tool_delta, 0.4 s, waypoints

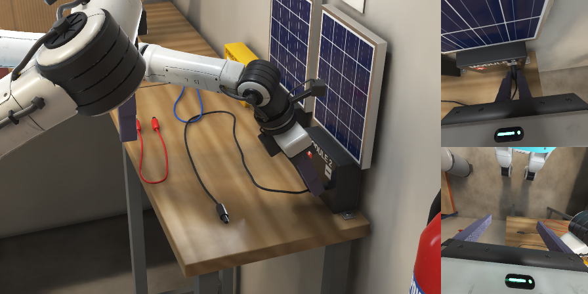R -148 481 917, 0 100 0, -28 0 96, 128. L 178 713 1066, 43 89 17, 34 1 -94, 16. Camera 767, 0 51 86, 100 -1 0

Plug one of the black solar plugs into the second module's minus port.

R497499501500500500500 L513501505498505500485
